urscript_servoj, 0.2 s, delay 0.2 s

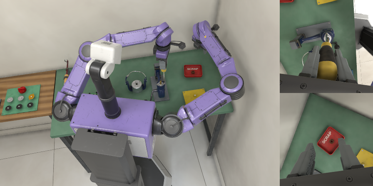R joints 129 56 59 91 70 91 42, 599 -342 227, 36 -6 -93, -58 -80 -17, 48. L joints 124 -12 89 63 83 120 -59, 397 -161 297, 0 0 -100, -100 8 0, 29. Torso joints 638. Base. Camera -450 -303 1281, 55 19 -82, 19 -98 -9
servoj([2.2530, 0.9745, 1.0307, 1.5938, 1.2227, 1.5852, 0.7351]) # right
rq_move(124) # right
servoj([2.1652, -0.2159, 1.5481, 1.0990, 1.4445, 2.0955, -1.0231]) # left
rq_move(175) # left
set_torso([0.638])
set_base([0.000, 0.000, 0.0000])

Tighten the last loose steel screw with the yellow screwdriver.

servoj([2.1444, -0.2132, 1.5743, 1.1000, 1.4017, 2.1189, -0.0079]) # left
rq_move(254) # left
set_base([0.000, 0.000, -0.0003])
